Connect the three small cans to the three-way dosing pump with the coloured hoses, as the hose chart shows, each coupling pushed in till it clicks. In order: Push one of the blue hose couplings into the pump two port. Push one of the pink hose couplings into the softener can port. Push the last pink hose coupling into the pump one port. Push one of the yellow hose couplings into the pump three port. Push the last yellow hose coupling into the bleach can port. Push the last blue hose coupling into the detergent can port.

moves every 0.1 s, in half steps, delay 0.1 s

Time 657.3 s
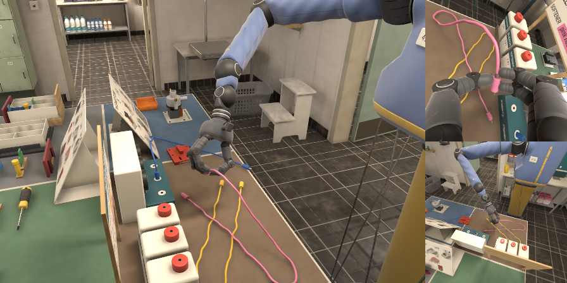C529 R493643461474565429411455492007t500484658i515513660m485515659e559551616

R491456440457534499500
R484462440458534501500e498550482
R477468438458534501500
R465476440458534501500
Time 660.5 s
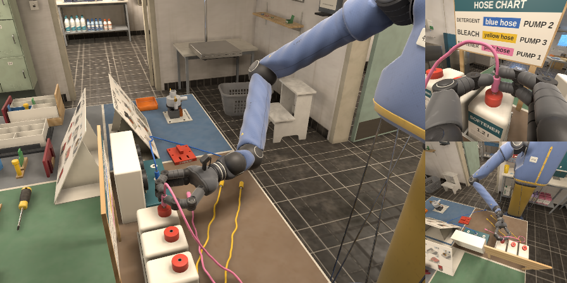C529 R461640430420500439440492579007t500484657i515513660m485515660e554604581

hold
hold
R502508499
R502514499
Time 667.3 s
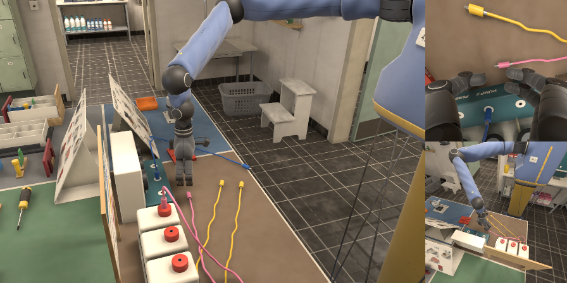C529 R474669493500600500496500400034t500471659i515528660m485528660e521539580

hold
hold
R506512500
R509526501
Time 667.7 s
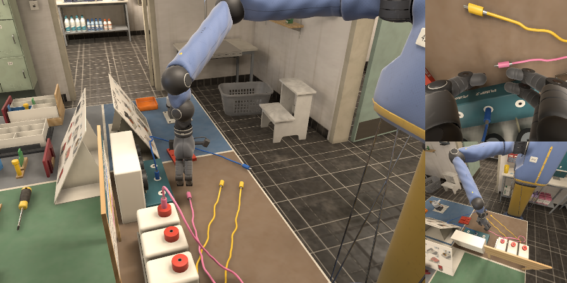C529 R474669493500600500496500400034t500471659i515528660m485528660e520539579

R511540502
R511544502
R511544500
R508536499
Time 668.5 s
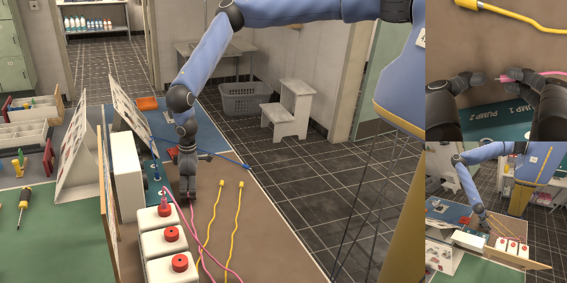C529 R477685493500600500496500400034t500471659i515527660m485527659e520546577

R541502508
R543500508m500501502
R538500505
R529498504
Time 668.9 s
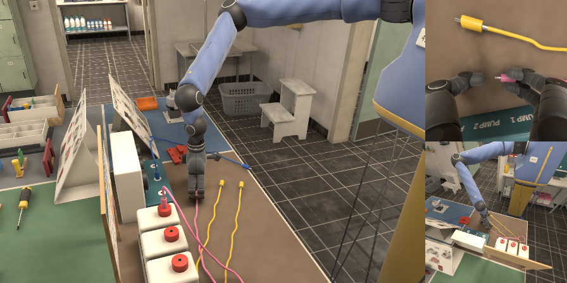C529 R485685495500600499496499400034t500471659i515527660m485527659e523547581

R518488502
R508476499502502499500
R503468497502512499500
R502468495502526499500
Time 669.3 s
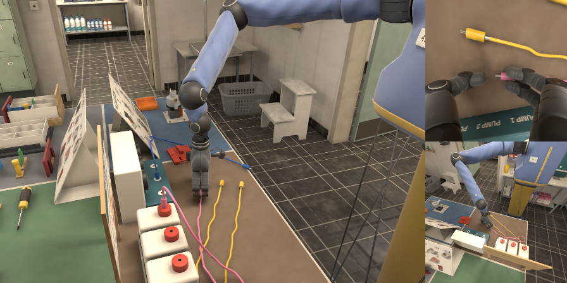C529 R487682495500600500494500400035t500471659i515528660m485528661e524546583

R501472491500550500500m500500499e501496502
R498476490500572500500e499500498
R497480486500584500500e498506494
R498484484501586497500e498512494
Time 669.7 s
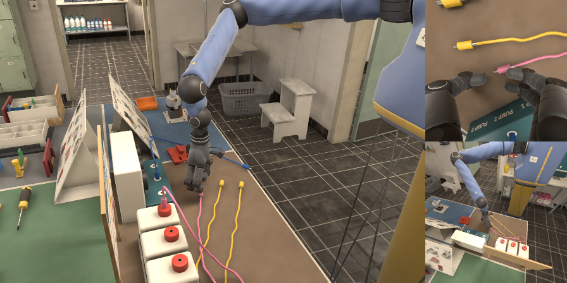C529 R487677494499600500453500411034t500471659i515528660m485528660e525545584

R498486482501584497500e497514492
R497488480500580500500e497512491
R498492484501568502500e497512491
R500494487501550502500e497510492
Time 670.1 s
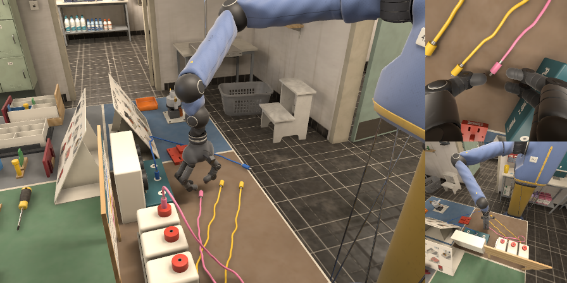C529 R486674490500600500411500455034t500471659i515528660m485528660e524547582

R501494491500528500500
hold
hold
hold
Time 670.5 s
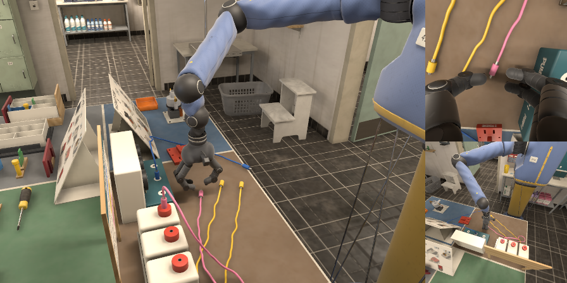C529 R485674489500600500404500471034t500471659i515528660m485528660e523548581

R504510494500510500500t500501500
R507524489500520500500t500505498i500496499m500496499
R506534487500526500500t500503500i500497500m500497500
R504538488500528500500t500504499i500496499m500497499
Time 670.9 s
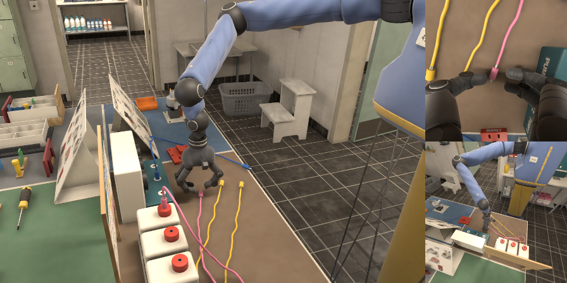C529 R486678488500600500402500481030t500473658i515526660m485526659e523550580

R504536492501522502500t500510496i500492497m500492497
R505530496501514502500t500499500i500499500m500499500
R504520499t500504499i500495499m500495499
R504514499t500496503i500502502m500502502
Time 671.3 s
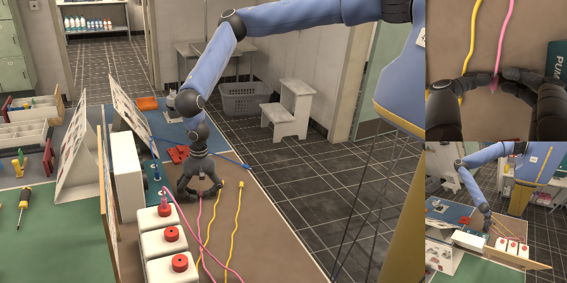C529 R486686486500600500400500495021t500478657i515521659m485521658e523556577

hold
R503500497i500504502
Rm500503502
Rt500497502i500504502
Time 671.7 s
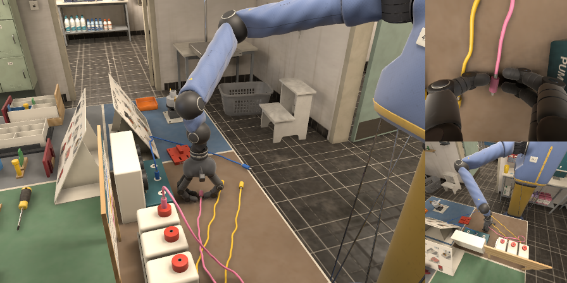C529 R486687486500600500400500495022t500477658i515521659m485521659e523557577

Rm500503502
Rt500503502i500498502m500498502
Rt500505501i500496501m500496501
hold
Rt500504500i500495500m500495500
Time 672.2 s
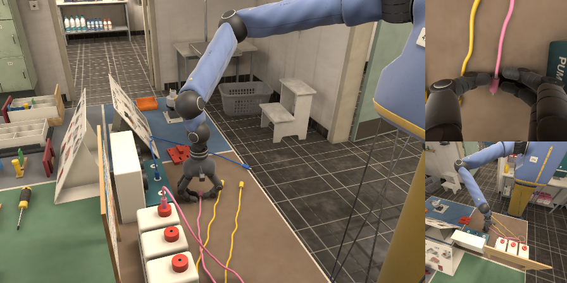C529 R486686486500600500400500495017t500480659i515520660m485519660e523557577

Ri500495500m500495500
Rt500502500
Rt500498500i500496500m500501500
Ri500495500
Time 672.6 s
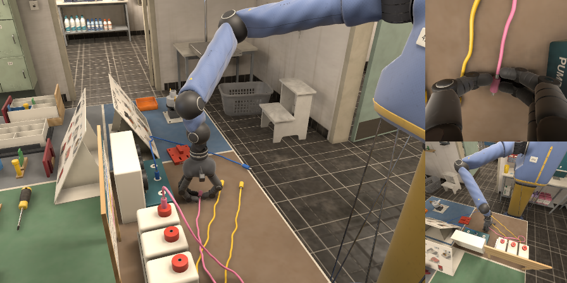C529 R486687486500600500400500495010t500482658i515515660m485515660e523557577

hold
Ri500496501
Rt500499501i500496501m500501501
Rt500500501i500501501
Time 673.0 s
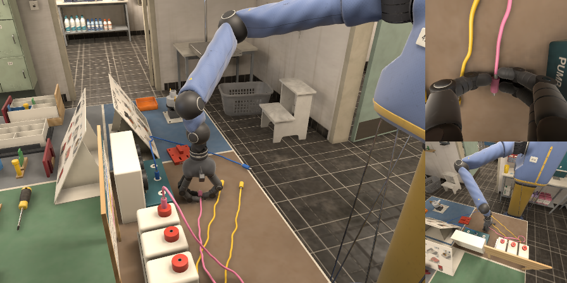C529 R486687486500600500400500495011t500480658i515511660m485516659e523557577

Rt500507498i500496498m500495499
Rt500514493i500491494m500490495
Rt500518490i500486492m500486493
hold
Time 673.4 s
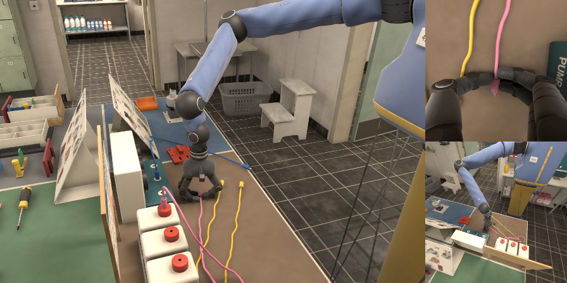C529 R486687486500600500400500495007t500484657i515511659m485515659e523557577

Rt500516491
hold
Ri500486493m500486494
R504498500
R504486500
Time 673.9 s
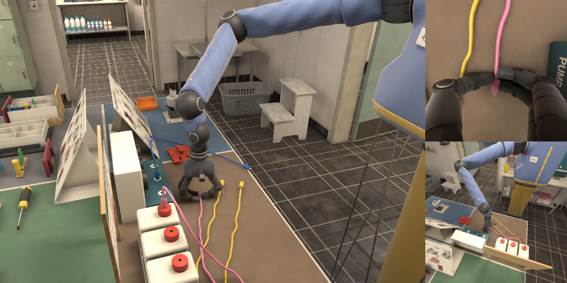C529 R486687486500600500400500495006t500484657i515511659m485515659e523557577

R504472500498500501500e502484510
R504454499486504503500t500515491e521476541
R504444500475508507500t500512494i500488494m500489495
R503442503468510512500t500513493
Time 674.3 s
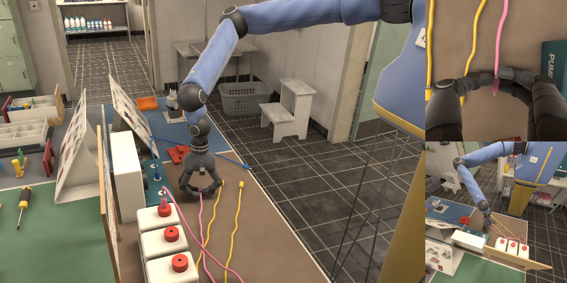C529 R486680486498600494400498497006t500484657i515511660m485515659e525554581

R503444501463512516500t500515491i500486492m500487493
R504448499463512520500t500517490i500484491m500485492
R505448496466510523500
R504448494467510527500
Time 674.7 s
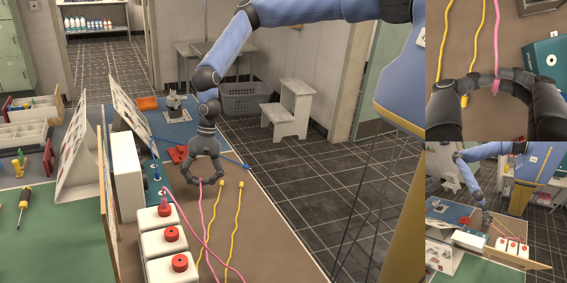C529 R486669485484594470401486508006t500485658i515511660m485515660e540550601

R504450492470510528500
R504450488471512530500
R505452483469514531500e568490552
R504454482469516531500
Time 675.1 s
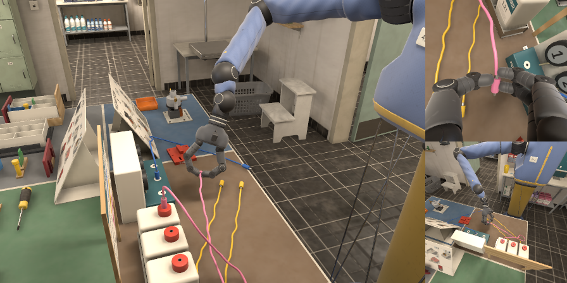C529 R486659483463581455407469520006t500485658i515511660m485515660e556548614

R501458478470516528500
R487468477469520526500
R474478475467522525500
R463490481464524524500
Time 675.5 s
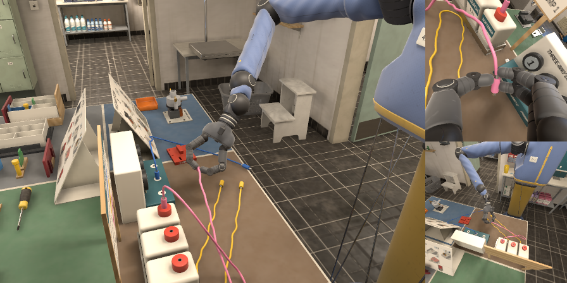C529 R483651478442562446418459540006t500485658i515511660m485515660e564550620

R455500489461524523500
R453508494459526521500
R454512496458526518500
R454516498455524517500e486584456
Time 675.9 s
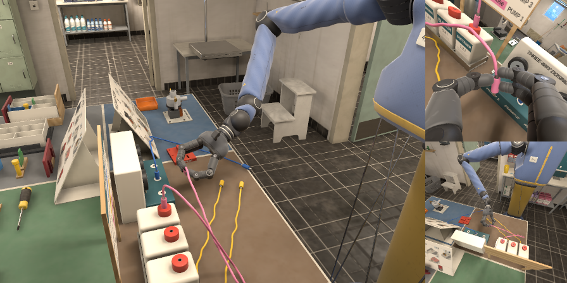C529 R473651476426537444433463564006t500485658i515511660m485515660e564562616

R452516498452524515500
R452516498450524514500
R455520499451522512500
R460518500461516510500
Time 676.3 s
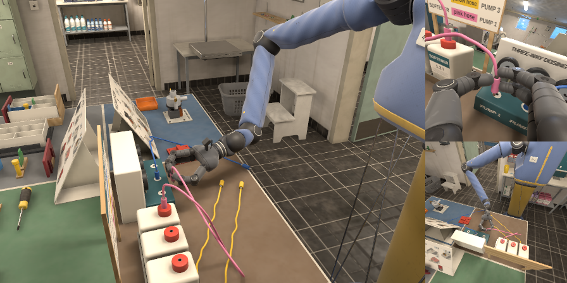C529 R461654476415511448447484583006t500485657i515511661m485515660e562579607

R466514500475510507500
R476510498487506505500e490528472
R484506497e489512483
R491502499
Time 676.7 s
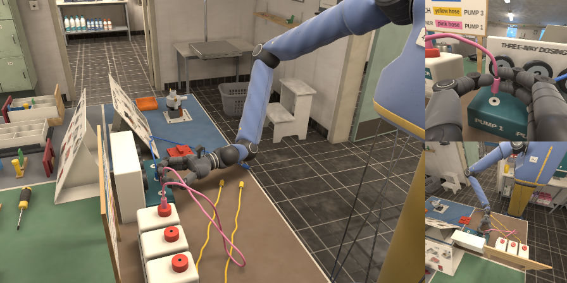C529 R454657476412500452452495588006t500485657i515511661m485515660e560591598

R497502499
R499500498
R499498498
hold
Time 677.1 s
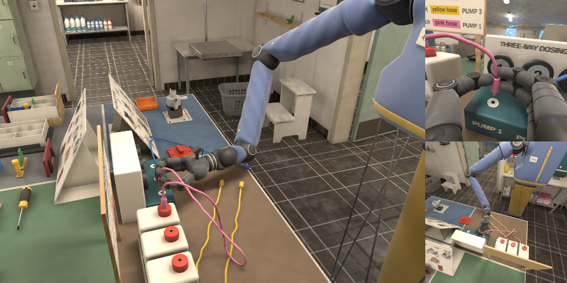C529 R453657476412500453453495588006t500485657i515511661m485515660e559592597

hold
hold
hold
hold
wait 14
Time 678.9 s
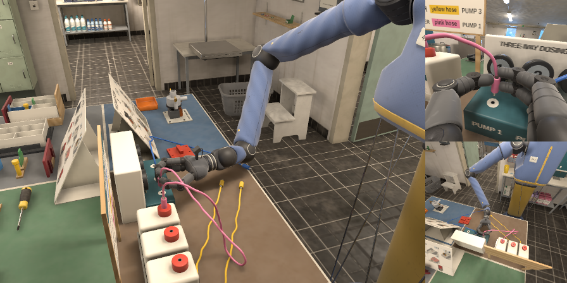C529 R453657476412500453453495588006t500485657i515511661m485515660e559592597

hold
hold
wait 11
R504504499
R506512498502500499500
